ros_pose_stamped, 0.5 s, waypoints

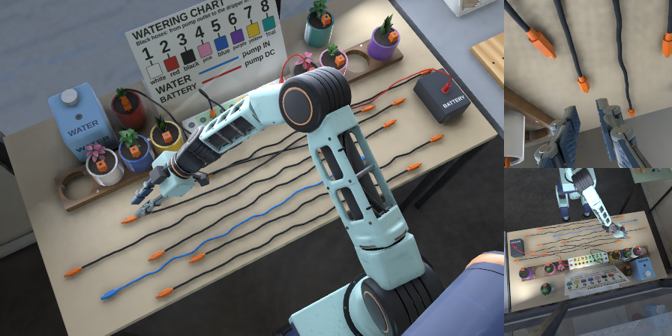R 523 356 81, 6 70 -71, -100 9 0, 24. Base. Camera 47 268 1200, 36 -18 -92, -45 -89 -1
pose: {position: {x: 0.5230, y: 0.3555, z: 0.0810}, orientation: {x: -0.623, y: 0.683, z: 0.257, w: 0.281}}
gripper: {position: 0.0237}
base: {forward: 0.0000, left: 0.0000, turn_left: 0.000}

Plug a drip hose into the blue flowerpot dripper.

pose: {position: {x: 0.5261, y: 0.3853, z: 0.0318}, orientation: {x: -0.618, y: 0.687, z: 0.256, w: 0.284}}
base: {forward: -0.0001, left: 0.0001, turn_left: 0.000}
